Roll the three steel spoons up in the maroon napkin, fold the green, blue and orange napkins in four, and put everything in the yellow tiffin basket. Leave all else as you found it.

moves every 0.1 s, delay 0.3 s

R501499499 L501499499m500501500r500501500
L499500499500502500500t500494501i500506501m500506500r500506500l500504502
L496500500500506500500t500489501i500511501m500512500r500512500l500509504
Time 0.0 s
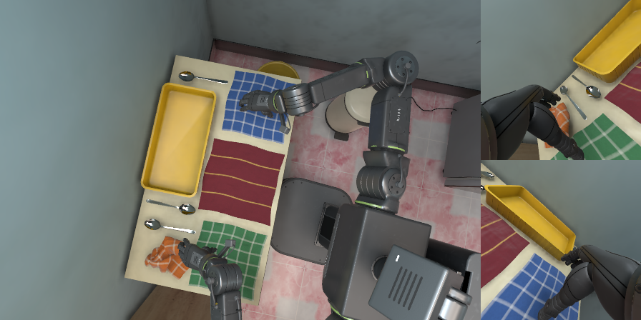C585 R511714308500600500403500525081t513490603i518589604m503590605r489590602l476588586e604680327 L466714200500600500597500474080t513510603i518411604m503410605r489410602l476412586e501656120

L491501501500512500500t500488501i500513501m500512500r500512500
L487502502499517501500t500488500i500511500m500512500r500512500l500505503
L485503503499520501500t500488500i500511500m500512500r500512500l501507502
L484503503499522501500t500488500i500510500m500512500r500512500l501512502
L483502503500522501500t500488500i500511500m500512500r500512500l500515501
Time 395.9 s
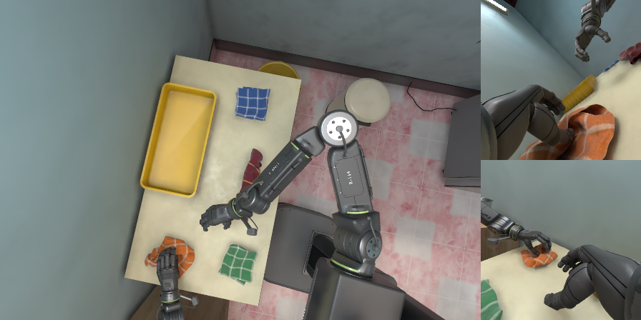C585 R478722213485585450402482500050t513508605i518571606m504570605r489571602l477573592e560670285 L440740187492570571508572431034t513484604i518438605m503437605r489437602l477435592e477687087

L500500506
L500499505
L500499503
hold
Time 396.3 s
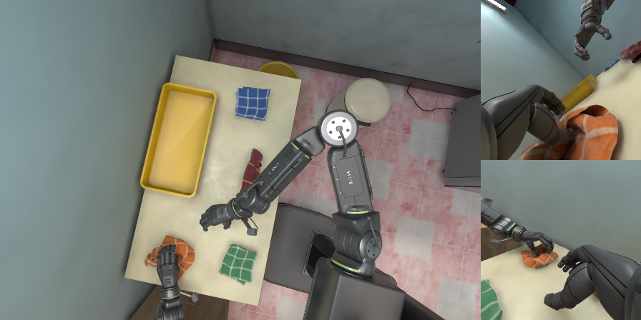C585 R478722213485585450402482500050t513508605i518571606m504570605r489571602l477573592e560670285 L440741190492570571508572431034t513484604i518438605m503437605r489437602l477435592e476688089

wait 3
Lt500499500i500501500m500501500r500501500
L500500499498500500500t500496500i500505500m500504500r500505500l500504500
L500500498497500500500m500504500
L500500497496500500500t500496500i500505500m500504500r500505500l500504500
L501500497495500500500t500496500i500505500m500504500r500505500l500504500
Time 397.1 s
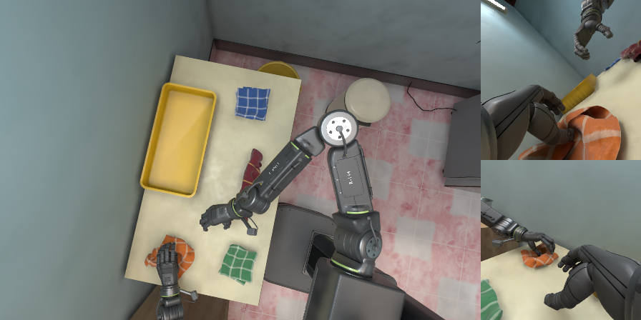C585 R478722213485585450402482500050t513508605i518571606m504570605r489571602l477573592e560670285 L440741191492570571508572431034t513484604i518438605m503437605r489437602l477435592e476689090

L501500497495500500500i500505500m500504500r500505500l500505500
L501500497494500499500t500496500i500505500m500504500r500505500l500505500
L501500497495500499500t500496500i500505500m500504500r500505500l500506500
L501500497495500499500t500496500i500505500m500504500r500505500l500506500
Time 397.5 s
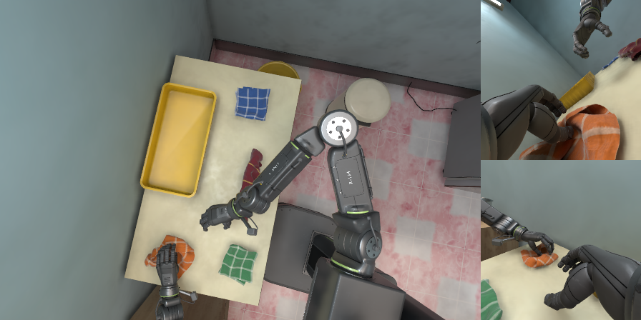C585 R478722213485585450402482500050t513508605i518571606m504570605r489571602l477573592e560670285 L439741190492572569508569428023t513479604i518444605m503442605r489443602l477440592e476687090

L501500497496500500500t500496500i500505500m500504500r500505500l500506500
L501500498497500500500t500496500i500505500m500504500r500505500l500506500
L501499499497500500500t499496500i500506500m500505500r500505500l500506500
L501500499t499496500i500506499m500505500r500505500l500506500
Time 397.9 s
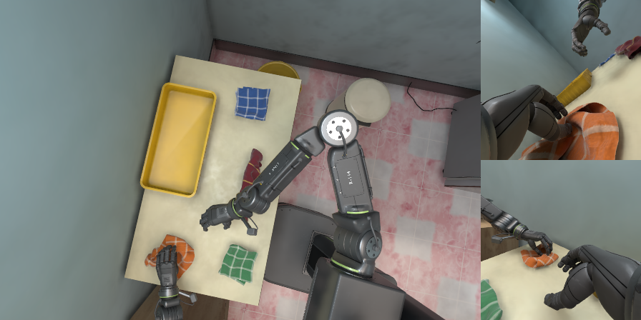C585 R478722213485585450402482500050t513508605i518571606m504570605r489571602l477573592e560670285 L439741189493576564509564424013t513475604i518450605m503447605r489450602l477447592e476684090

Lt500496500i500506499m500505500r500505500l501506500
Lt500495500i500505499m500505500r500505500l501505499
Lt500494500m500505500r500504500
Lt500493500m500505500
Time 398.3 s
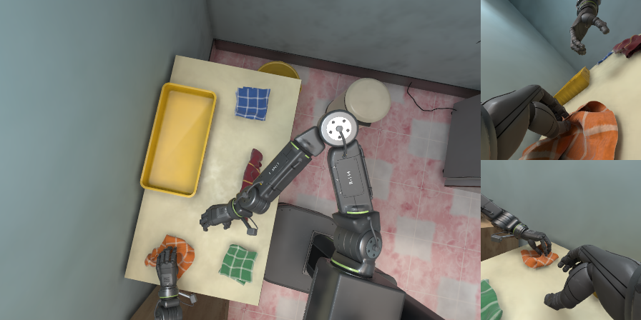C585 R478722213485585450402482500050t513508605i518571606m504570605r489571602l477573592e560670285 L440742189493579561509562422002t512470604i518457606m503453605r489456602l476455592e475682091

Lt500491499m500506500
Lt501489497i499505498m501503499
Lt503477491i498512495m501506496
Lt504467484i497518492m501509495
